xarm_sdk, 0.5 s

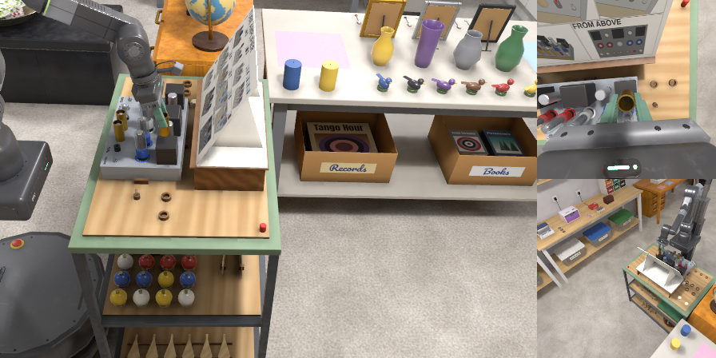R 531 14 204, 26 0 -97, 1 -100 0, 27. Base. Camera 713 -1134 1068, 7 73 -68, 100 -3 7
arm.set_servo_cartesian([530.6, 13.6, 203.9, 179.8, -15.0, 0.9])
arm.set_gripper_position(209)
base.move(0.0, 0.0, 0.0)

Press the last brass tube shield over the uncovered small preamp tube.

arm.set_servo_cartesian([455.8, 109.9, 230.5, 180.1, -14.8, 0.9])
arm.set_gripper_position(109)
